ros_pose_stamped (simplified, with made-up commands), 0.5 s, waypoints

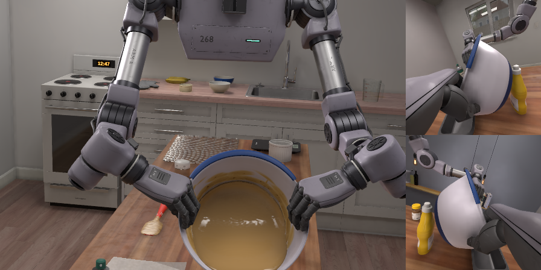R 484 -118 218, -27 31 -91, 34 92 21, 0, tips 15 42 124, 21 54 125, 5 56 125, -12 61 121, -32 65 109. L 483 126 218, -27 -31 -91, -33 92 -21, 0, tips 15 -38 124, 21 -51 124, 5 -52 125, -12 -56 121, -31 -60 109. Base. Camera 1681 -145 693, -97 5 -24, 4 100 4
right_pose: {position: {x: 0.4838, y: -0.1184, z: 0.2181}, orientation: {x: -0.153, y: -0.966, z: -0.135, w: 0.161}}
right_gripper: {position: 0.0000}
right_thumb: {thumb_x: 0.0151, thumb_y: 0.0420, thumb_z: 0.1238}
right_index: {index_x: 0.0210, index_y: 0.0538, index_z: 0.1246}
right_middle: {middle_x: 0.0050, middle_y: 0.0559, middle_z: 0.1246}
right_ring: {ring_x: -0.0120, ring_y: 0.0607, ring_z: 0.1211}
right_little: {little_x: -0.0318, little_y: 0.0647, little_z: 0.1088}
left_pose: {position: {x: 0.4828, y: 0.1256, z: 0.2182}, orientation: {x: 0.151, y: -0.966, z: 0.135, w: 0.161}}
left_gripper: {position: 0.0000}
left_thumb: {thumb_x: 0.0150, thumb_y: -0.0383, thumb_z: 0.1238}
left_index: {index_x: 0.0208, index_y: -0.0507, index_z: 0.1241}
left_middle: {middle_x: 0.0050, middle_y: -0.0523, middle_z: 0.1250}
left_ring: {ring_x: -0.0116, ring_y: -0.0562, ring_z: 0.1214}
left_little: {little_x: -0.0309, little_y: -0.0604, little_z: 0.1087}
base: {forward: 0.0000, left: 0.0000, turn_left: 0.000}

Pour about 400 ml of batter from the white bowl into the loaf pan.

right_pose: {position: {x: 0.4935, y: -0.1187, z: 0.2262}, orientation: {x: -0.162, y: -0.956, z: -0.129, w: 0.210}}
right_gripper: {position: 0.0001}
right_thumb: {thumb_x: 0.0209, thumb_y: 0.0690, thumb_z: 0.1106}
right_index: {index_x: 0.0200, index_y: 0.0369, index_z: 0.1166}
right_middle: {middle_x: 0.0050, middle_y: 0.0470, middle_z: 0.1206}
right_ring: {ring_x: -0.0120, ring_y: 0.0563, ring_z: 0.1193}
right_little: {little_x: -0.0345, little_y: 0.0636, little_z: 0.1087}
left_pose: {position: {x: 0.4932, y: 0.1265, z: 0.2259}, orientation: {x: 0.163, y: -0.955, z: 0.126, w: 0.212}}
left_thumb: {thumb_x: 0.0199, thumb_y: -0.0679, thumb_z: 0.1092}
left_index: {index_x: 0.0198, index_y: -0.0407, index_z: 0.1191}
left_middle: {middle_x: 0.0050, middle_y: -0.0426, middle_z: 0.1198}
left_ring: {ring_x: -0.0106, ring_y: -0.0486, ring_z: 0.1180}
left_little: {little_x: -0.0319, little_y: -0.0584, little_z: 0.1087}
base: {forward: -0.0002, left: 0.0001, turn_left: 0.000}
